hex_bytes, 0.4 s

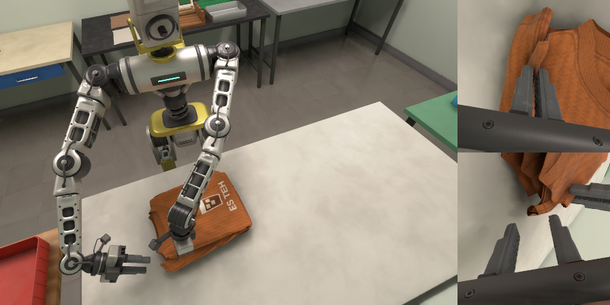R -312 843 215, 84 53 9, 43 -77 48, 36. L -198 838 255, -18 97 -18, -44 8 90, 5. Base. Camera 912, -3 78 63, 100 4 0

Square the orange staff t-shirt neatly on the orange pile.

800800800800800800AC77F884278E800800800FAF800800800
